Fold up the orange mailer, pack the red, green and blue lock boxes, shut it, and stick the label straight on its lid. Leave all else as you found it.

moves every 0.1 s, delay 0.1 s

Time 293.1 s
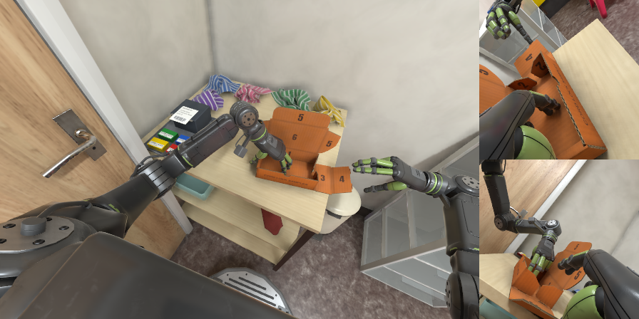C551 R590614327426562527442421522096t515490624i524604625m506605625r490540566l479539560e601597250 L525625346496599511404493528096t515512623i524396625m506395625r490460566l479461559e442598317

R494504502 L512502495t501496501
R493505501501500501500 L512502495
R493506500500500501500 L511502495t500497501
R494506501500500501500 L509502496
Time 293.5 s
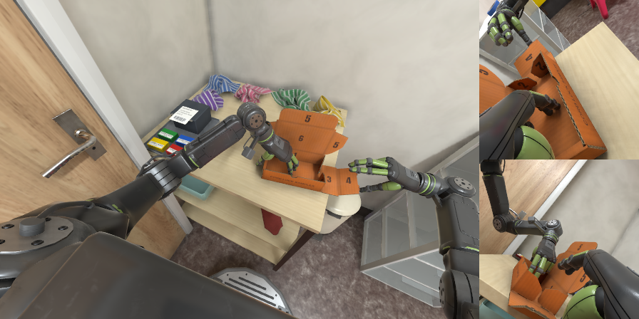C551 R587616328425560528444420521096t515490624i524604625m506605625r490540566l479539560e599598251 L530625344497599511404494528096t516509624i524396625m506396625r490460566l479461559e446598317

R495505501 L506502497
R496503500 L504503498t500498500
L502506498m501501500
L500508498t499499500m501501501
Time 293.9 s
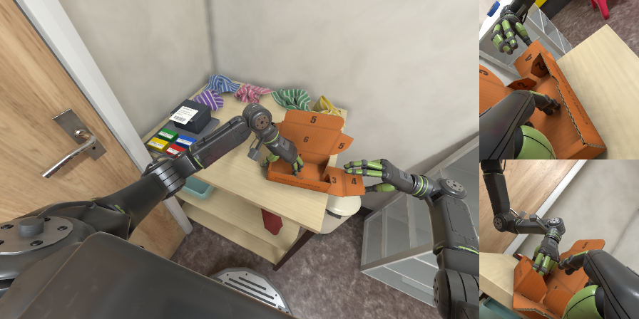C551 R586618328425559528444419521096t515490624i524604625m506605625r490540566l479539560e598599251 L533625343497599511404494528096t516509624i524396625m506396625r490460566l479461559e447598317

R499499500500500501500 L498508499m501499501
hold
R500499500
Lt500499500m501498501
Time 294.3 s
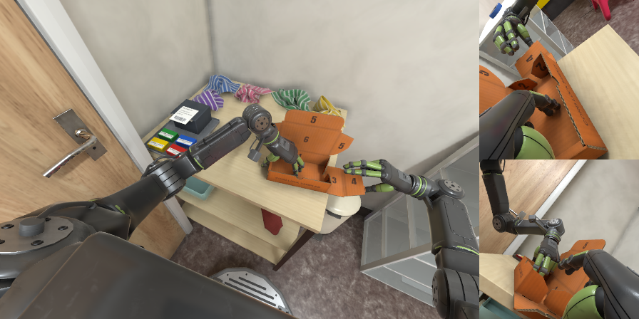C551 R586618328424559528445419521096t515490624i524604625m506605625r490540566l479539560e598599252 L533625344498599511404495528096t515510623i524396625m506397625r490460566l479461559e447599317

hold
hold
Lm501497502
R500499499 Lt500498500
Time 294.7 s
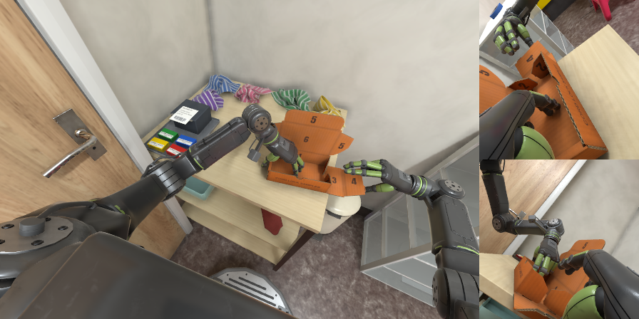C551 R586618328424559528445419521096t515490624i524604625m506605625r490540566l479539560e598599252 L533625344499599511404496528096t515510623i524396625m507397625r490460566l479461559e447599317

Lt500497500
Lt500497500m500496501
Lt500501500
Lt500503500
Lm500495500
Lt500502500
Lm500495500
Lm500495500
R499500500502500499500t500498499i500502499m500502500 L499508498t500499500m500494500
R495501502506499498500 L499510498
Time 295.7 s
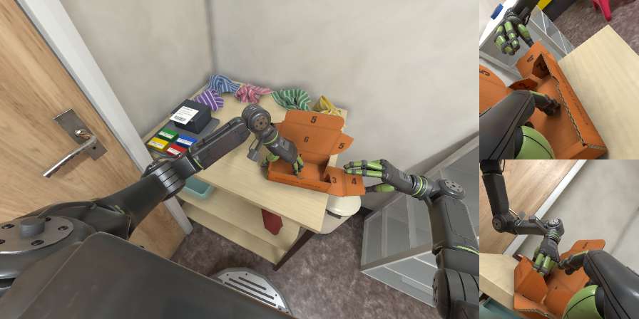C551 R586618328424559528445419520096t515490624i524604625m506605625r490540566l479539560e598599252 L533625344499599511404496528096t515511623i524396625m507396625r490460566l479461559e447599317

R491502503509497497500i500501500 L499511498
R490502503510497496500t500499500
R488501503511497497500 Lt500499500m500493500
R482500506510498498500
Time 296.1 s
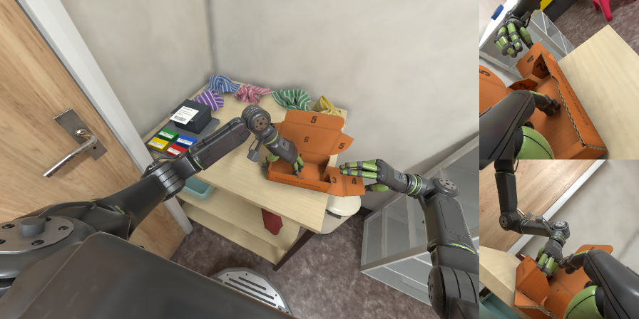C551 R582619330426558534440420508096t515487623i524606624m506606625r490540566l479539560e597600253 L533625344500599511404497528096t515510623i524396625m506397625r490460566l479461559e447599317

R479497507508499499500 Lt500500501
R486492505505500501500t500501500 Lm500492500
R495488501502500502500e501501497
R499485500501499503500e503499498 L499511498
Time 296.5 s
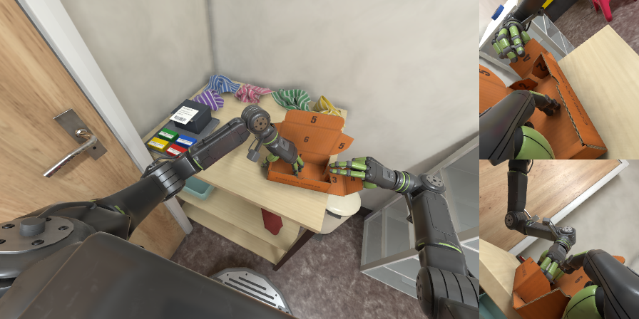C551 R576617332426555538440420498096t515487623i524606624m506606625r490540566l479539560e594602253 L533625344500599511404497528096t515511623i524396625m506396625r490460566l479461559e447599317

R500483500502499505500e501499501
R499483500502498507500t500502501
R498484500502498508500t499503501 Lm500492501
R495485501503498507500t499505501
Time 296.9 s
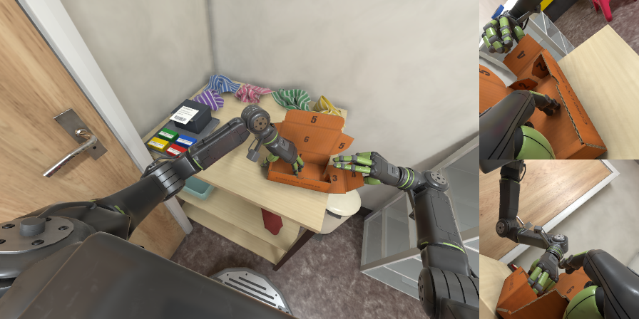C551 R575610332421548538447415495096t516485622i524606624m506606625r490540566l479539560e594602254 L533625344500599511404497528096t515511623i524396625m507396625r490460566l479461559e447599317

R493487502503498507500t499505502
R493490502502498507500t499505502
R493493502502499506500 Lt501498500
R493496502502499505500t498506501 Lm499491500
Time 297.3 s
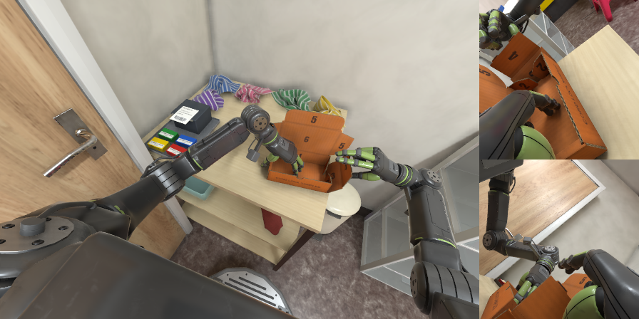C551 R572605333415538537456411491096t516486622i524606624m506606625r490540566l479539560e591602256 L533625344500599511404497528096t515511623i524396625m507396625r490460566l479461559e447599317

R494497501501499504500
R496498501
Lt499501500
R500500500t499504502
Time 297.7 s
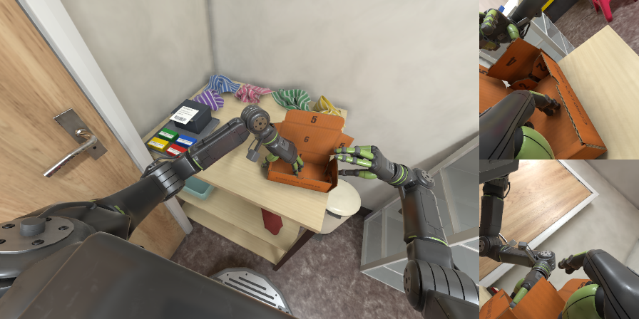C551 R570604334413534537460409489096t515489622i524606624m506606625r490540566l479539560e590603257 L533625344500599511404497528096t516509623i524396625m506396625r490460566l479461559e447599317

Rt499503502 Lm500490500
hold
Rt499505502i500498501m500497500
R501500500t500508502m500498500
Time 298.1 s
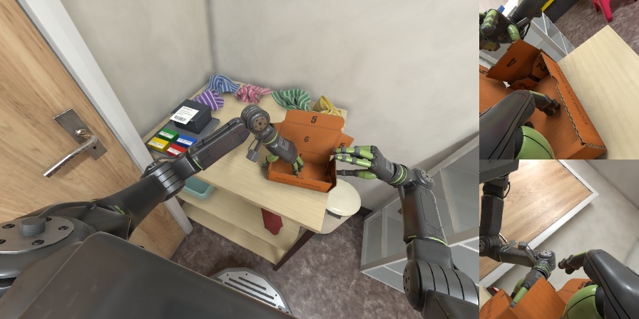C551 R570604334413534537460409489096t515489623i524606624m506606625r490540566l479539560e590603257 L533625344500599511404497528096t515510623i524396625m506396625r490460566l479461559e447599317

R501501501t500510503i500497501m500496501r500500498l500500498 Lm500490499
R500503501
R499503501t500508502i500498501m500497501r500501498l500500498
R499503501t500507501m500498500r500501498l500500498
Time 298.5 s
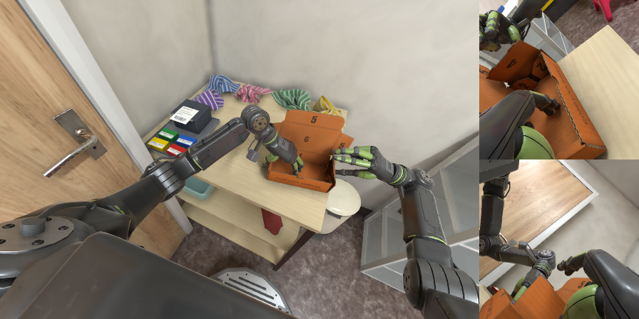C551 R570605334413534537460409489091t515496625i524602626m506602626r490540564l479539558e590602257 L533625344500599511404497528096t515510623i524396625m506396625r490460566l479461559e447599317

R499503501500499501500t500508501i500498501m500498500
R500503500t500508501i500498501m500497500r500500498 Lm499490499
R501502500t500508501i500497501m500497500l501501499
R501502500t501509501i500497501m500496500 Lm499489500
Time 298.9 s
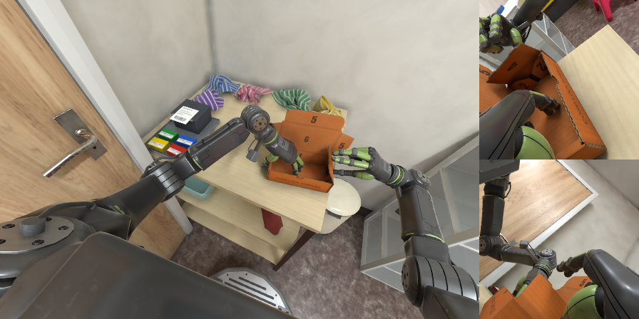C551 R570606334413533536461409489082t515502626i524599627m506599626r490541562l478540556e590602259 L533625344500599511404497528096t515510623i524396625m506396625r490460566l479461559e447599317

R501502500t501509501i500497501m500497500r499501499l500500499
R500503499500500499500t501509500i500497501m500497500r499501499l500500499
R500503499500501498500t501509500i500497501m500497500r500500499l500500499
R500503500499501498500t501509499i500497500m500496499r500500499
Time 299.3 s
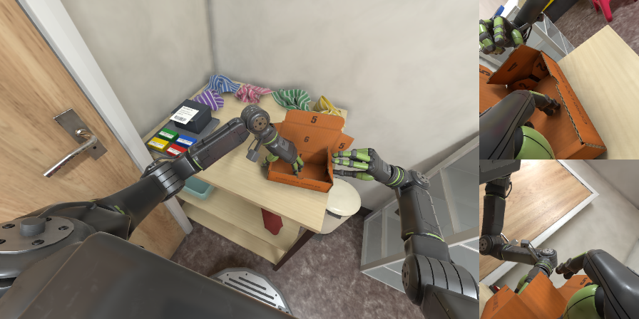C551 R570607334413534536459409489072t514508627i524595628m506595626r490542561l478540555e590602258 L533625344500599511404497528096t515510623i524396625m506396625r490460566l479461559e447599317

R500503500499500498500t501510499i500496500m500496500r500500499l500500499
R500503500500500497500t501510499i500496500m500495500r500501498
R499503499501501496500t502512498i500497498m500494499
R499503498501502495500t502513498i500496498m500493499l501501499
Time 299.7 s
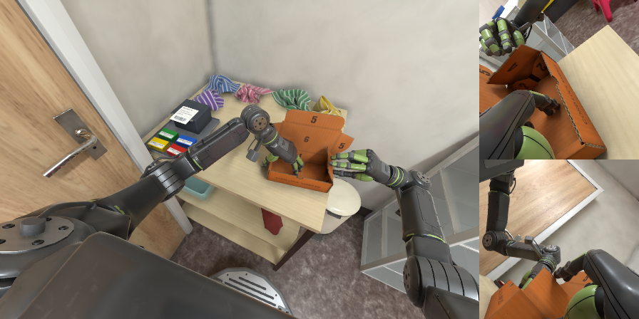C551 R570609334415538537455411490057t514515626i523585629m506589626r490542559l478540554e590602257 L533625344500599511404497528096t515510623i524396625m506396625r490460566l479461559e447599317

R498503498500502494500t502517496i500491497m500490499
R497503499499502492500t502519495i500488497m500487498
R496504500499503489500t502521494i500487497m500486498
R494504500499504487500t503520494i499486497m500486497 Lm500488499
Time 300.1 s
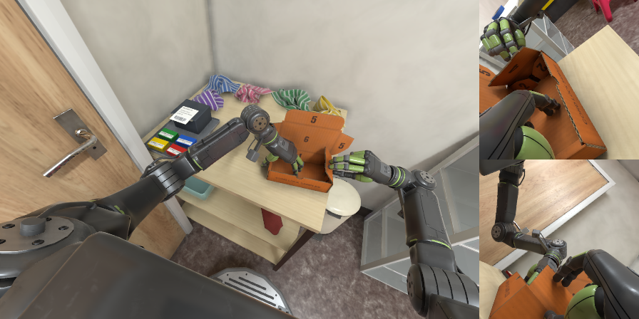C551 R570611334422548540445417492033t514527623i523575625m506576624r490542558l479541553e592604253 L533625344500599511404497528096t515510623i524396625m506396625r490460566l479461559e447599317

R492504500498504485500i500491498m500491498r500500499l500500499
R491504500498504485500t502509498i500496500m500498500r500499500l500499500 Lt501500500
R490504500499505485500t502496502i501503501m500505503r500498503l500500502e508502484
R489506499501505485500t501485503i501507501m500509503r500497504l500499504 Lm500495500
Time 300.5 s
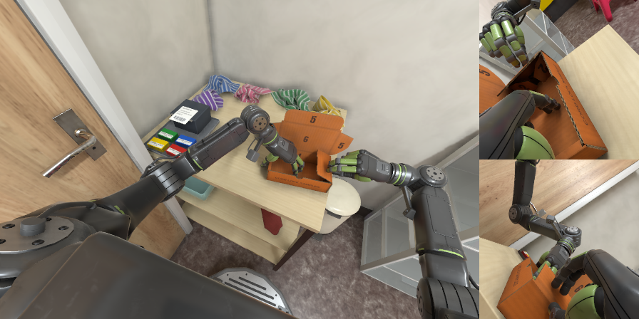C551 R569613334437565544428431498017t514535621i523567624m506566622r490542558l478541553e595605247 L533625344500599511404497528096t515511623i524396625m506389624r490460566l479461559e446599317

R490508500502505485500t501485503i501506501m500506502r500499506 Lm500499500
R492510501501505486500t501486502i501506501m500504501r500500505 Lm501502501
R495508501500505487500t501492501m500501501l500500502 Lt500499500m501504502
R497507501497506487500t501496501 Lm501506502
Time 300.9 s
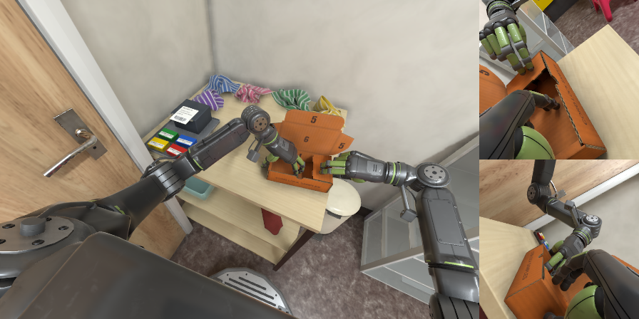C551 R567616334457576549414449504042t515518624i524575625m506574625r490540565l478540557e597606242 L533625344500599510404497528096t515511623i523395624m505386624r490460566l479461559e447599317

R498506502493506488500t500502500i500499501l500500502 Lt500498499i500502500m501508502
R498504502494504492500t500504500 L498509499500500505500t500497500m501510502
Ri500498500 Lt500496500i501501500m501511502
Ri500497500l501499501 Lt500497501i501503501m502513502
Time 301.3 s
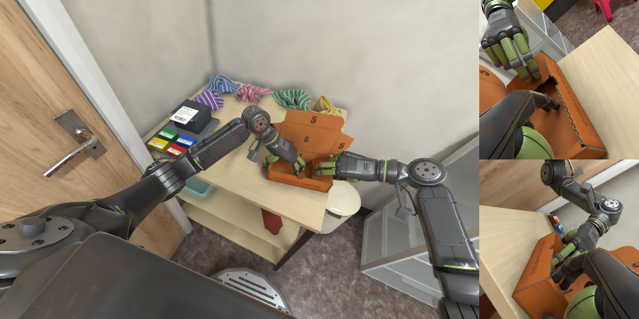C551 R566619335471584545408462513042t515518625i524576626m506574626r490540566l478540559e599604242 L534625344500600510404497528096t515509623i523396624m505387624r490460566l479461559e447599317

Li500506502m502513503
Ri500496500 Li500507502m501514503
Ri499496499 Li500507502m501514503
Li500508502
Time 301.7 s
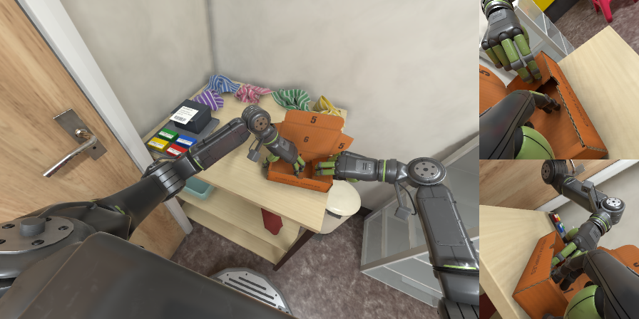C551 R566619335472584545408462513041t515519625i524576626m506574626r490540566l479539560e599604242 L534625344500599510404498528096t516508623i523398625m506392625r490460566l479461559e447599317

Ri499496499 Li500508502m501512502
Li500508502m501512502
Li500509502
Rt500501499
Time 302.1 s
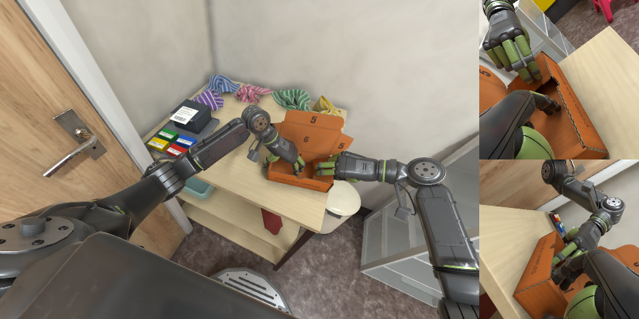C551 R566619335471584545408462513040t515519625i523574625m506574626r490540566l479539560e599604242 L534625344501599510404498528096t516508623i523399626m506396625r490460566l479461559e447599317

Li500510502
hold
Li500511502
Ri500497499 Lm501509502
Rt500500501 Lt499498501
hold
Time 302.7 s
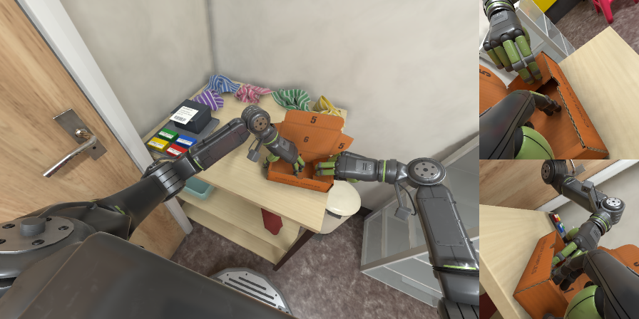C551 R566619335471584545408462513039t515519624i524573625m506574626r490540566l479539560e599604241 L534625344501600510404498528095t516508623i524400626m506396625r490460566l479461559e447599317

Ri500498500
hold
Rt500501500 Lm501509502
Li499510502
Ri500498500
Rt499502499
hold
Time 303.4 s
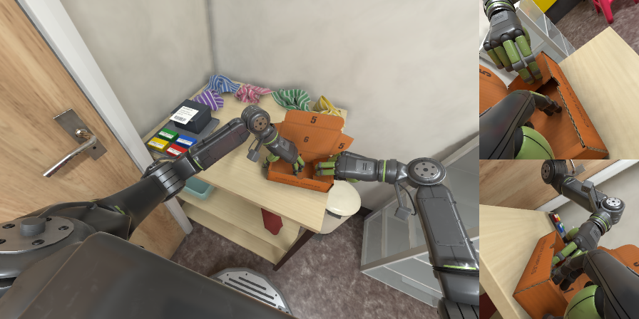C551 R567619335471584545408462513040t515519625i524574625m506574626r490540566l479539560e599604241 L534625344501600510404498528095t515509623i523402626m506396626r490460566l479461559e447599317

Lm501508501
Lm501507501
Rt500501500
Lt499497500
hold
R499500500499501499500 Lm501506501
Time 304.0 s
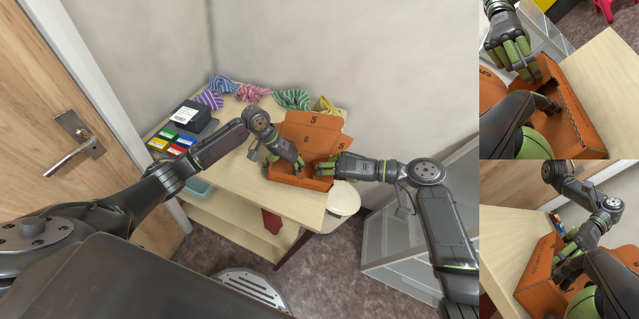C551 R567619335471584545408462513039t515520624i524574625m506574626r490540566l479539560e599604242 L534625344501600510404498528093t515508623i523402626m506397626r490460566l479461559e447599317

R498503497496503495500 Lt500498501
R496506494493505490500i500499500m500499499
R496507495493505489500t501508499i500496500m500496499r500500499l500500499 Lm501505501
R498505499494504491500t501507499i500497500m500496499r500501498l500500498
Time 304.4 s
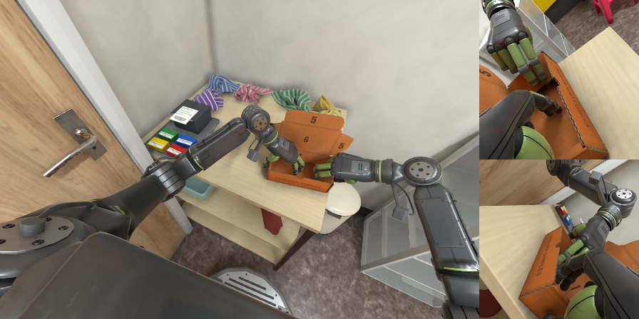C551 R566621333484590540406474522036t515522624i524573625m506573625r490540566l479539559e600603241 L534625344501600510404498528095t515509623i523402626m506397626r490460566l479461559e447599317

R500504501495503492500t501506499i500496499m500496499 Lt500497500
R499504501495502492500t501506499i500496499m500497499r500501498l500501498 Lm501505500
R499505501495503491500t501506499m500497499r500500498l500501498
R499505502494504489500t501506499i500496500m500497500 Lt500498501
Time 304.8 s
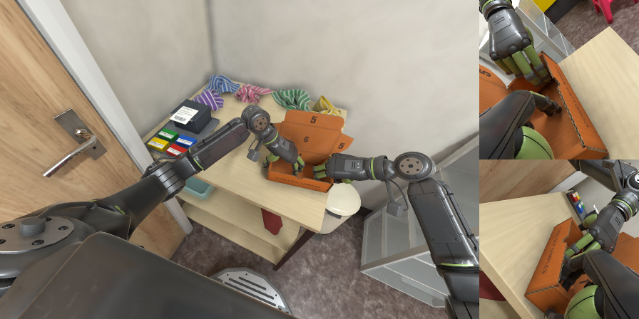C551 R567623333497594533405488528027t515527623i524570624m506568624r490541563l479540557e601601244 L534625344501600510404498528091t515507623i523402626m507398625r490460566l479461559e447599317

R500504501494503490500t501507499i499496500m500497500 Lm501502501
R501501501496502493500t501507499i499495500m500497500r500500499 Lm500501501
R502500500497501497500t501509498i499495499m500496499 Lm500501501
R503499500497500500500t501509498i500494499m500494499l500500499 Lt500498500m500500501
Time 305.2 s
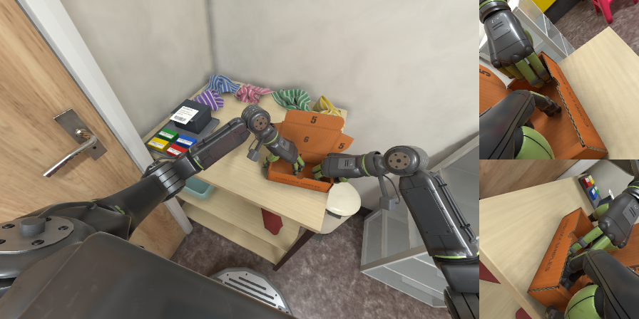C551 R567624333508596526405500531021t515530623i523567625m506566624r490541562l479540556e602599247 L534625344501600510404498528093t515508623i523401626m507398625r490460566l479461559e447599317

R504498500497500501500t501510497i500493498 Li501509502
R504498500496500501500t501510497i499492498m500492497r499501499 Lm500499501
R505497500495500501500t501511497i499491498m500491497
R505497500496500501500t501511497i499490498m499490497 Lm499498500
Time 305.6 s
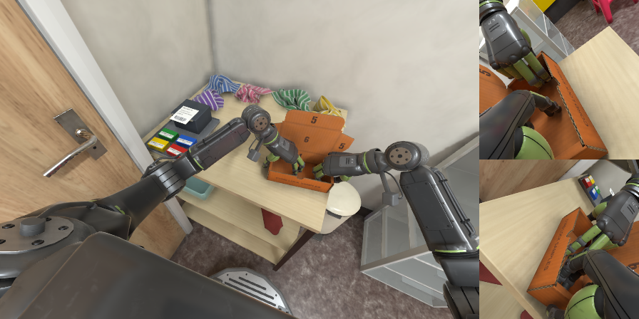C551 R568623333507598520405500531020t515532623i524567625m507567625r490541561l478540555e602598249 L534625343501600510404498528092t515506623i523401626m507397625r490460566l479461559e447599317

Rt501512496i499490497m499489496r500500499l501500499
R503497499499501500500t501513496i499489497 Lt500502501m499499501
Rt501516495i498488496m500488495 Lt500504500i500509501m499499501
Rt501517495m500487495
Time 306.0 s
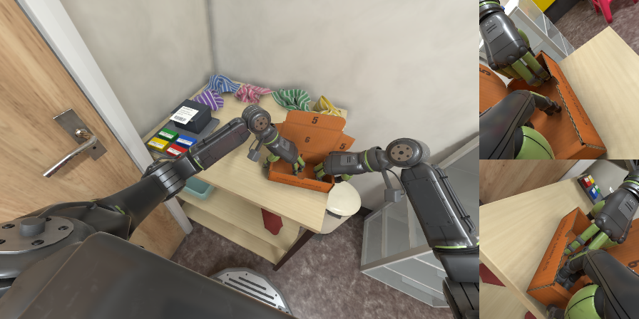C551 R569623333506598518405500532018t515533623i524566625m506565624r490541560l479540554e602597250 L534625343500600510404498528096t515510624i523400626m507396625r490460566l479461559e447599317

Rt501518494i498487496m500487495r500501499 Lt500501500i500508502
Rt502518494m499487496l500501499 Li501509502
Rt502519493i499489497m499488495r500501499 Li501509502m498499501
Rt502520492m499488495r500501498l500501498
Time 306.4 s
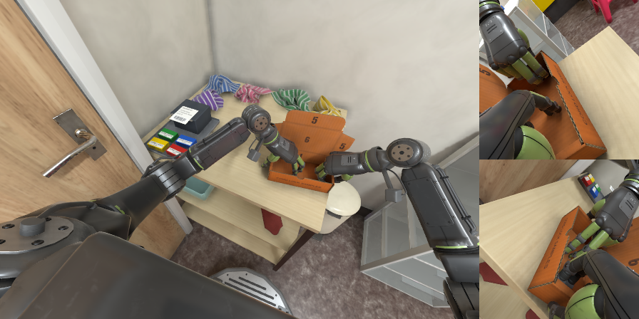C551 R569623333506598517405500532007t515537623i523559623m506559623r490542559l479541554e602597250 L534625343500600510404497528096t515512623i523401626m507396625r490460566l479461559e447599317

Rt502521492i499491498m499488495 Lt500498501
Rt502522491i499492498r500500498 Lm498498501
Rm500489495l500500499 Lt501496501
R498497501497499502500t502525489i499491497m500487494
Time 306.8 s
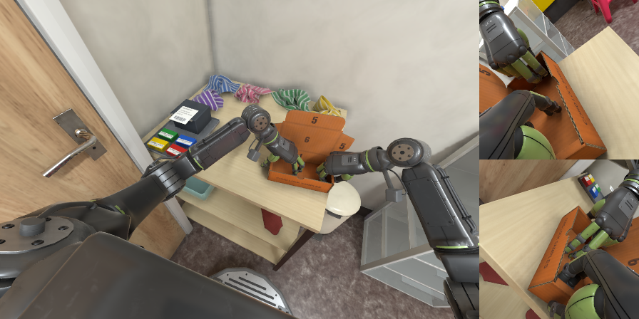C551 R569623333506598518405500532004t515537623i523556624m506557623r490543557l478541552e602597250 L534625343500600510404497528096t515511623i523401626m507396625r490460566l479461559e447599317

R498496501494499504500t502527487i499490496 Lt501497501
R499495501494500505500t502529486i499489496m498486493
R501495500495500506500t503531485i498488495m498485492
R500495500497500504500t503532484 Lt500498500m498497500
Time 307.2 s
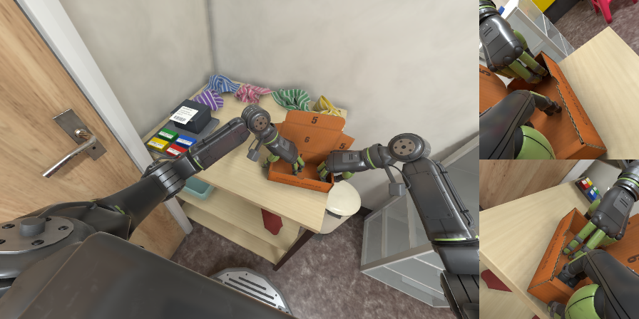C551 R569623332499600509405496531004t514537623i523555624m502556623r490543557l478541551e601596253 L534625343500600510404498528096t515510624i523401626m507396625r490460566l479461559e447599317

Rt504533483i497488495m503484491 Li501507501
R500495500t506535482i498488495m505484491
Ri498487494m504483490r500500499
Rt506536481 Lt500502500
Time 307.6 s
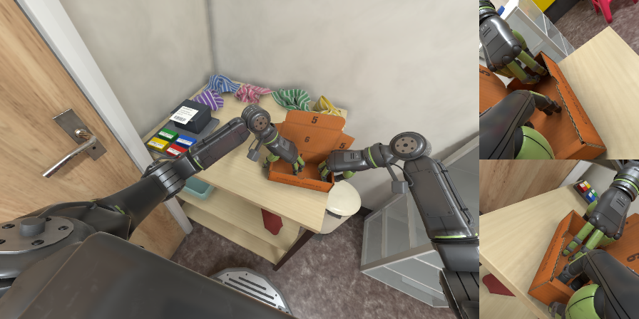C551 R569623332498600508405495531003t513537623i522555624m503556624r490543557l478541551e601596253 L534625343500600510404498528095t515508624i524401626m505394625r490460566l479461559e447599317

Li500508502
Li500509502
R499498500498500501500t503530485i499489495m497486492 Lm500500501
R499501500496500502500t501523490i499493497m497489494r500501499l500501499 Lm500501500
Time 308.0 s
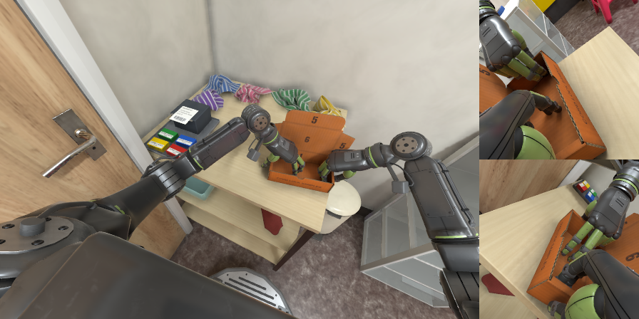C551 R569623332497600508405495531003t514537623i523555624m508556623r490543556l478541551e601595253 L533625343500600509404497528096t515512623i524401626m505394625r490460566l479461559e447599317

R499503500495500502500t501519493i499495499m498491496
R500506500t501516494i499497499m499492496 Lm501501500
R500509500t501514495i500498499m499494497 Lt500498500
R500511500t501513496i500499500m500495498 Lt500498501
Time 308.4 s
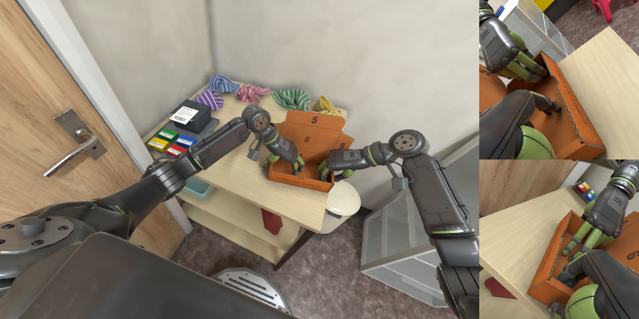C551 R569623333496600505405494531005t514536624i523555624m506556624r490544555l478542550e600595255 L534625344500600510404497528096t515511623i523401626m505394625r490460566l479461559e448599317

R500514500t500511497i500499500 Lm501502500
R501516499i500501500m500496498
R501518499t502512497i500498499m499498500
R501519499
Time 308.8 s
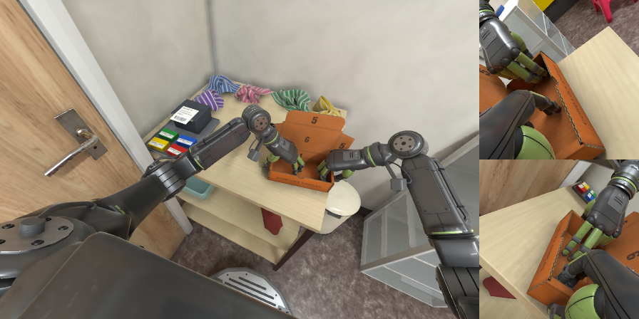C551 R569624334496600506405494531006t514534624i523555624m506555623r490544554l478542550e600595255 L534625344500600510404497528096t515510623i523401626m506395625r490460566l479461559e448599318

R501520499t502511497
Rm500498499
R502520499 Lt501499500
hold
